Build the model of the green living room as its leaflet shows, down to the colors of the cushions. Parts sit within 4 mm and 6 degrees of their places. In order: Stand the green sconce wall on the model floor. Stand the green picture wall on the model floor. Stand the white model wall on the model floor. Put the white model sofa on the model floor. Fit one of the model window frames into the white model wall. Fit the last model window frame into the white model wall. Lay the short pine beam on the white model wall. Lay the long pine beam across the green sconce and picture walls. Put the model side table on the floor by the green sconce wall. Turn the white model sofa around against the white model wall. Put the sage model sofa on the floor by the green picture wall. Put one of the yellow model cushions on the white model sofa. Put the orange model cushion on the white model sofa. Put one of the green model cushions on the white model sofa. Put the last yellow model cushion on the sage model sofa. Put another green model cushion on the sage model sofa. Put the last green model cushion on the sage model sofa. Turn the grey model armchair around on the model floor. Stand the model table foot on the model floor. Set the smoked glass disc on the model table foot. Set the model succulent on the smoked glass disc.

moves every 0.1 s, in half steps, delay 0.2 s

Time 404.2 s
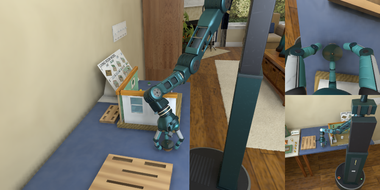C526 R520651428499600499414500552064t500460653i535520653m465520653e551575481

Rt500504500i497498500m504498500
Rt500505500i496498500m504498500
Rt500502499i497498499m504498499
Rt500507497i490494496m511494496
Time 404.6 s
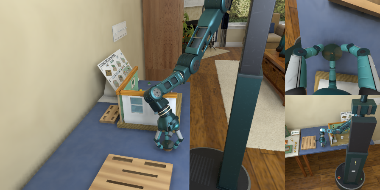C526 R520651428499600499414500552052t500465653i530517653m471517653e551575481

Rt500513496i484491494m517490493
Rt500513496i484491494
R500496500
R500492500
R502488501m515491494
R502484501
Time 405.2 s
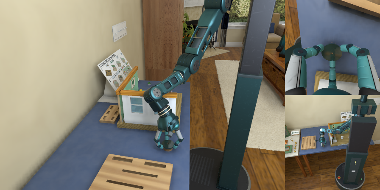C526 R520651428499600499414500552049t500465652i528516652m473516652e551575481

R500482500
R500480500
R500484500
hold
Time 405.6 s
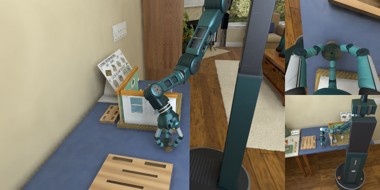C526 R520648428499600499414500552049t500465652i528516652m473516652e552576482

hold
hold
R499478502500508497500
R498452503500516497500
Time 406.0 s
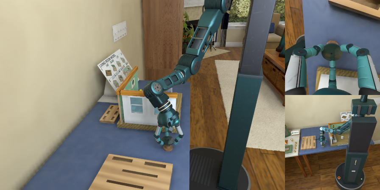C526 R520646428499600499414500552049t500465652i528516652m473516652e552577482

R497428510498526496500
R495408519497534495500
R489390530494540495500
R488380541492544494500
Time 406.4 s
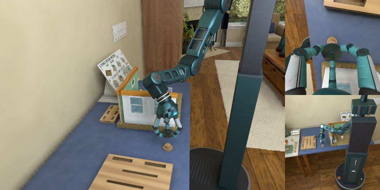C526 R520634429502600498423503564049t500465652i528516652m473516652e554579485

R489382550492544494500
R490392555492544497500t500513496i486491495m514490494
R492410565491546498500
R495428575490546497500i486491495m514490494
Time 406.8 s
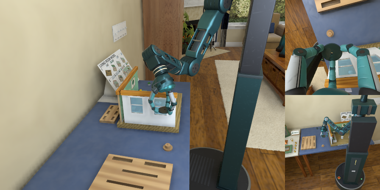C526 R517608438503600491448510585049t500465652i528516652m473516652e554582492

R498450587488544499500i486490495m514490494
R500472597490542500500i486490495m514490494
R503496606493540499500i486490495m514490494
R507516615497538500500i486490495m514490494
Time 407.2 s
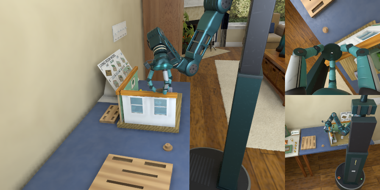C526 R516593458498598480483519597049t500465652i528516652m473516652e557587505

R509532611501532498500i486490494m514490494
R510546607505528497500i486490494m514490494
R510564604511528496500i486490494m514490494
R511580603515528494500i487490495m514490494
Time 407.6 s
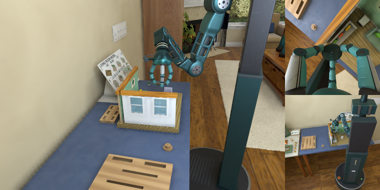C526 R518598480494598480505520598049t500465652i528516652m473516652e566592515

R510592597515526494500i487490495m514490494
R510598591516524492500i487490495m514490494
R509598576516524492500i487490495m514490494
R507592559515522494500i487490495m514490494
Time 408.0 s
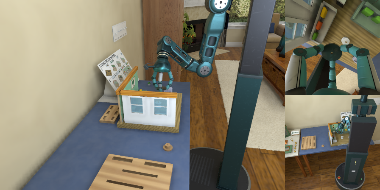C526 R520619504497600491528509596049t500465652i528516652m473516652e584596521

R504576537512516497500i487490494m514490494
R504556518510512497500i487490494m514490494
R502530507i487490495m514490494
Ri487490495m514490494
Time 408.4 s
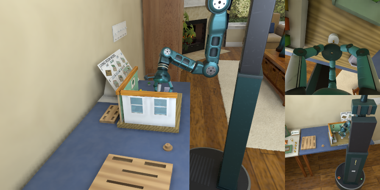C526 R522635513500600500541500591049t500465652i528516652m473516652e592596520

Ri487490495m514489494
Ri487490495m514489494
R497500500i487489495m514489494
R483504499i487489495m514489494
R471508498500500503500i487489495m514489494
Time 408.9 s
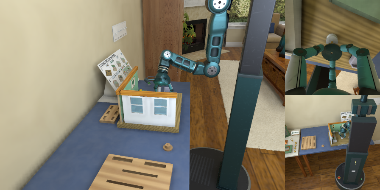C526 R522636513500600501541500591049t500465652i528516652m473516652e592596520

R474506497i487489495m513489494
R484504498i487489495m513489494
R493504499i487489494m513489494
R497504500i487489494m513489494
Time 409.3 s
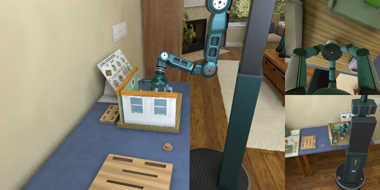C526 R517637513499600501541500591049t500465652i528516652m473516652e589596520

R500508500i487489494m513489494
R500512500i487489495m513489494
R502514501i487489495m513489494
R500514500i487489495m513489494
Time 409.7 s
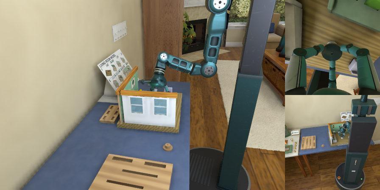C526 R516639513499600501541500591049t500465652i528516652m473516652e588596520

R501512498i487489495m513489494
R501508498i487489494m513489494
R500504500i487489494m513489494
Ri487489494m513489494
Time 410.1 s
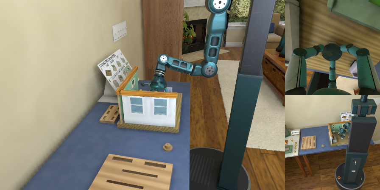C526 R516642513499600501541500591049t500465652i528516652m473516652e589596520

Ri488489495m513489494
Ri488489495m513489494
Rt500510497i491491496m510491496
Rt500503499i497497499m503497499
Rt500499500i501500500m499500500
Rt500499500
Rt500498500i501501500m499501500
Rt500498500i502501500m498501500
Rt500494500i506503500m494504500
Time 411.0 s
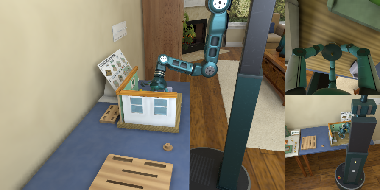C526 R516642513499600501541500591053t500463652i530517652m471517652e589596520

Rt500494500i506504500m493504500
Rt500496500
Rt500499500m497502500
hold
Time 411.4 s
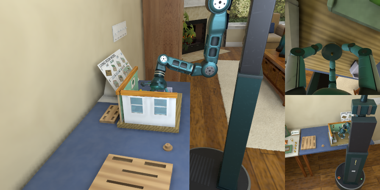C526 R516642513499600501541500591063t500458652i534520652m466519652e589596520

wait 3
R500498500i501500500
R500486500
R500472500
R500466500
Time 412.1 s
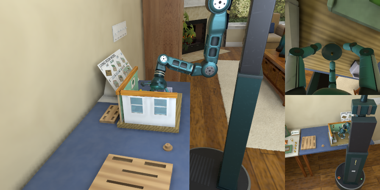C526 R516641513498600501541500591068t500457652i537521652m464521652e589596520

R500470500
R500482500
hold
hold
